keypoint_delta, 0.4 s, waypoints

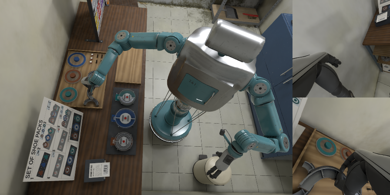R -283 1076 552, 5 100 -1, -86 5 51, 0, tips 18 37 106, 19 55 108, 7 45 63. L 429 906 66, 0 100 0, 52 0 86, 96, tips 15 12 123, 21 -106 124, 4 -106 125. Base. Camera 1176, 8 90 42, 100 -9 0

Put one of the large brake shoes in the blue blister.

R538501400509499520504501496t501511493i502490493m500500500 L500500500 B500500500
